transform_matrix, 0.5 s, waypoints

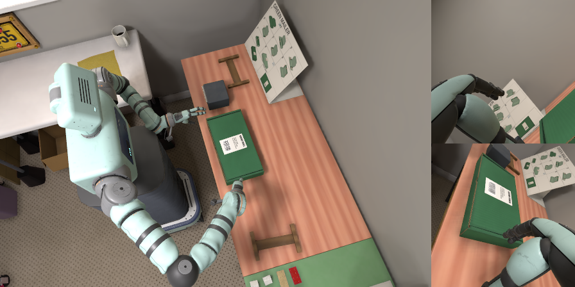R 422 -263 1002, -4 -8 -100, 53 84 -8, 81, tips 13 -10 103, 18 89 104, 4 90 106. L 364 132 998, 79 2 -62, -62 -2 -79, 81, tips 13 10 103, 18 -85 105, 4 -90 105. Base. Camera 321 -528 2202, 6 39 -92, 96 -28 -5
right matrix: -0.846 0.531 -0.038 0.422 0.533 0.843 -0.076 -0.263 -0.008 -0.084 -0.996 1.002; gripper: 0.081; thumb: 0.013 -0.010 0.103; index: 0.018 0.089 0.104; middle: 0.004 0.090 0.106
left matrix: 0.024 -0.617 0.786 0.364 -1.000 -0.018 0.016 0.132 0.004 -0.787 -0.617 0.998; gripper: 0.081; thumb: 0.013 0.010 0.103; index: 0.018 -0.085 0.105; middle: 0.004 -0.090 0.105
base: 0.000 0.000 0.000

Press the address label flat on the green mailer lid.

right matrix: -0.822 0.568 -0.042 0.411 0.569 0.820 -0.055 -0.288 0.003 -0.069 -0.998 1.003
left matrix: 0.025 -0.618 0.786 0.364 -1.000 -0.018 0.017 0.132 0.004 -0.786 -0.618 0.997; index: 0.018 -0.089 0.104; middle: 0.003 -0.089 0.105
